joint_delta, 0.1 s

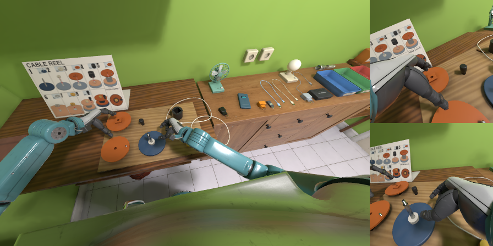R joints 15 18 -47 110 0 -47 85, 432 37 906, 14 75 -65, 98 -18 0, 28, tips 16 17 125, 15 77 126, 7 43 71. L joints 21 48 -24 102 51 -47 30, 514 264 922, 9 -39 -92, -99 4 -11, 96, tips 15 12 123, 21 -106 124, 4 -106 125. Torso joints 370. Base. Camera 118 -14 1414, 55 -11 -83, -20 -98 0

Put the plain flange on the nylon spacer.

R516569535559569472502501t499499500i500501500m499500503 L597473427422515468373500
